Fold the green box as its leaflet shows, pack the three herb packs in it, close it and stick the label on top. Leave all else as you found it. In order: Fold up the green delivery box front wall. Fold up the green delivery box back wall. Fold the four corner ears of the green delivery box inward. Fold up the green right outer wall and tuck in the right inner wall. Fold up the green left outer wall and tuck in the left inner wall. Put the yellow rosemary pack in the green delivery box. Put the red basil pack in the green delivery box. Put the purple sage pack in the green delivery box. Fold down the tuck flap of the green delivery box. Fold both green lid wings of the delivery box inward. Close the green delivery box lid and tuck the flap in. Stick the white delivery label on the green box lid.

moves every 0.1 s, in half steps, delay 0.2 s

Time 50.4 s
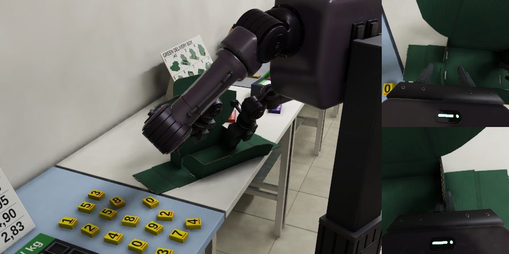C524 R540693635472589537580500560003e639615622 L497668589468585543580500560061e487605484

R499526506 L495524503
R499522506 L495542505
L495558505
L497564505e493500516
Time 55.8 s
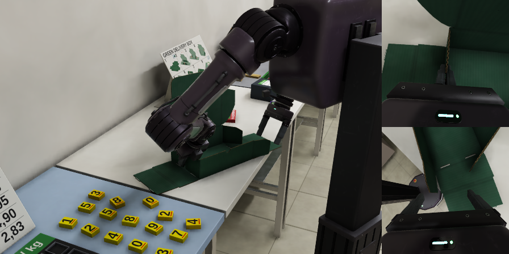C524 R570686634460586469459513590110e659604625 L493691598468585543580500560002e488610494

R411500485504494501500
R410498454509486502500
R410498438513482501500
R412498437516480500500
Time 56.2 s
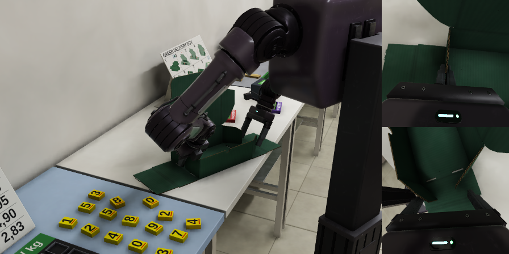C524 R552688635461587469455511589110e642610627 L493691598468585543580500560002e488609494

R423492449515482501460
R449484464510488500460
R483466487506494499460
R515440505
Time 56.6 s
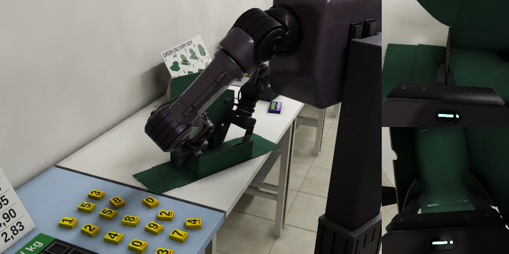C524 R535687624466590473443503582110e629612626 L492691597468585543580500560002e488610494

R539428520502506498500
R549436528501516496460e545468527
R550456532505530493460e548466524
R549480534508546488500e543480509
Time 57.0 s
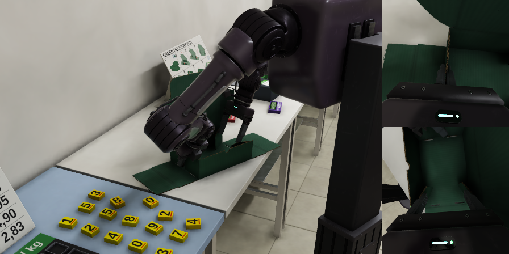C524 R539674626466591477445501584077e636607630 L492691597468585543580500560002e488610494

R547498535507556486500e536492498
R547506539508558488500
R551512546507560492500
R559520553506560499500
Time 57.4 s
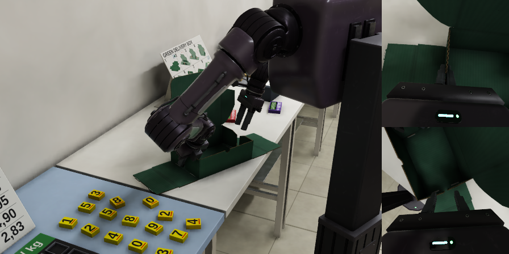C524 R550671634469595493478500598044e646604631 L493691597468585543580500560002e488610494

R566528557503562503500e568494475
R569530561502562508500
R569532563505560511500
R569532563505560511500
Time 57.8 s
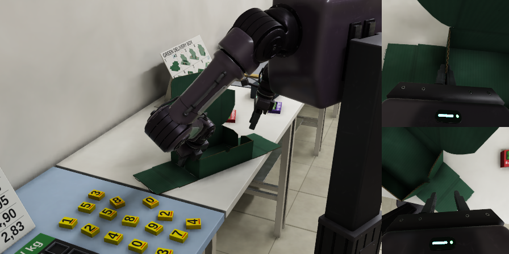C524 R563676646470595511526497597044e660602626 L493691597468585543580500560002e488610494

R566530559504560509500
R562528556504556509500
R549524545504544507500
R530516526503528505500
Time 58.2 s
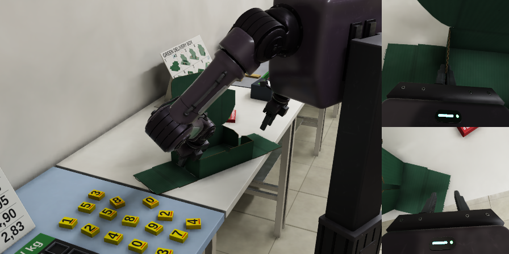C524 R578683660472592527566499575044e671598621 L493691597468585543580500560002e488610494

R515506513503514503500
hold
hold
R500498498500500498500
